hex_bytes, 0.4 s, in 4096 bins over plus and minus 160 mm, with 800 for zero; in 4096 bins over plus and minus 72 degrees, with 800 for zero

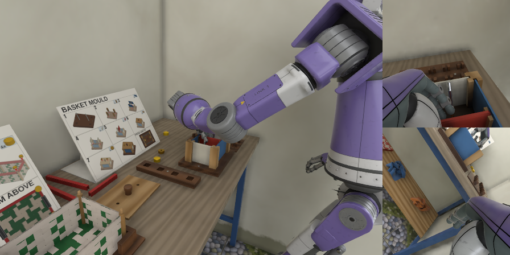R 603 534 876, -6 93 35, -96 -15 25, 96, tips 15 -12 123, 21 106 124, 4 106 125, -13 107 122. L 85 402 923, 41 90 -18, -32 -5 -95, 18, tips 15 -30 124, 24 -64 126, 6 -63 125, -10 -40 69. Base. Camera 1303, 1 36 93, 100 -4 0

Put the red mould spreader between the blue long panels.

80080080080080080000080080080080080080080080080080080080084288163583B81A7A490D80087080080078F8008007848007FF7FD7E0800800800
